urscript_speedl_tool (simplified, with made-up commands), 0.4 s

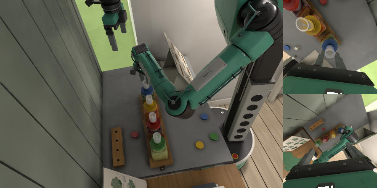R -146 450 691, 0 100 0, 23 0 97, 110. L -85 831 821, 0 100 0, -74 0 67, 36. Base. Camera 1062, -10 75 65, 99 13 0

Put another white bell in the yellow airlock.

right: speedl(in_tool([0.000, -0.001, 0.000, 0.00, 0.00, 0.00]), a=5)
right: rq_move(0)
left: speedl(in_tool([-0.025, 0.011, -0.055, 0.00, 0.00, 0.12]), a=5)
left: rq_move(171)
set_base([0.000, 0.000, 0.000])
